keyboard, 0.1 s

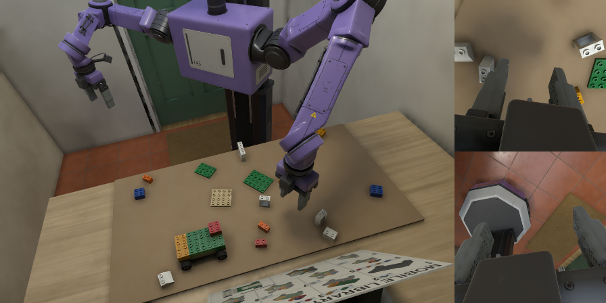R -534 575 877, 0 100 0, -84 0 54, 94. L 116 645 438, -1 100 0, -66 -1 76, 48. Base. Camera 754, -7 71 70, 100 10 0

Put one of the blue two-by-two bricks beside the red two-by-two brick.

L> d28 w7 q4
